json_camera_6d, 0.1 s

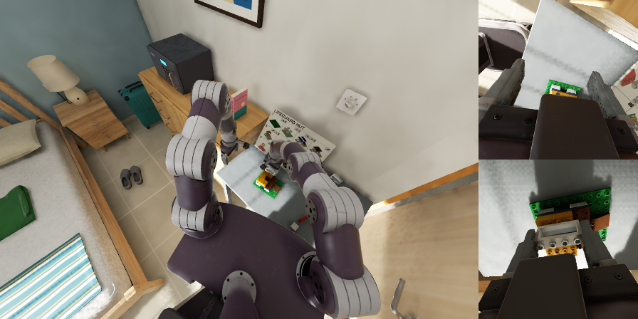R 187 61 946, 0 54 84, 79 52 -34, 63. L -48 -22 878, 0 52 85, 51 -73 45, 94. Base. Camera 936, 0 -53 -85
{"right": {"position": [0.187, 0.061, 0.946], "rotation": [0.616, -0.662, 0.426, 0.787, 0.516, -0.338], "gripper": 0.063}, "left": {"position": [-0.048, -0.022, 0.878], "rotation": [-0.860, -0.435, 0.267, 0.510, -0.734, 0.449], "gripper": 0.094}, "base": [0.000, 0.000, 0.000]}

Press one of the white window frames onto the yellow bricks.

{"right": {"position": [0.181, 0.062, 0.954], "rotation": [0.628, -0.655, 0.421, 0.778, 0.525, -0.344], "gripper": 0.053}, "left": {"position": [-0.048, -0.022, 0.878], "rotation": [-0.860, -0.435, 0.266, 0.510, -0.733, 0.449], "gripper": 0.094}, "base": [0.000, 0.000, 0.000]}
